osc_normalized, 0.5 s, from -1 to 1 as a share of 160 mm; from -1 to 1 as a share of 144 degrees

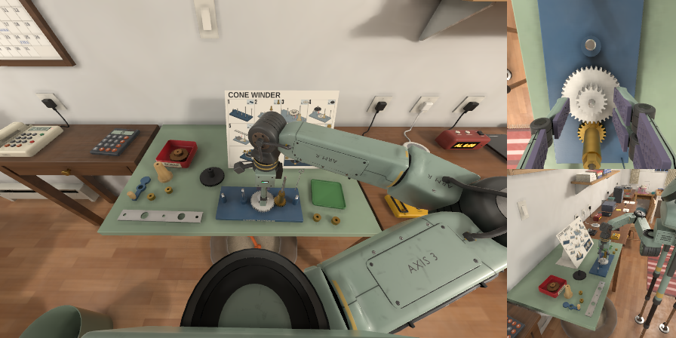R 538 -26 71, 0 0 -100, 100 -3 0, 50. Base. Head 1 49. Camera 234 1 543, 66 1 -75, 1 -100 0

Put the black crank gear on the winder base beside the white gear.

[0.222, 0.361, 0.323, 0.000, -0.002, 0.000, 0.25, 0.000, 0.000, 0.000, 0.000, 0.000]
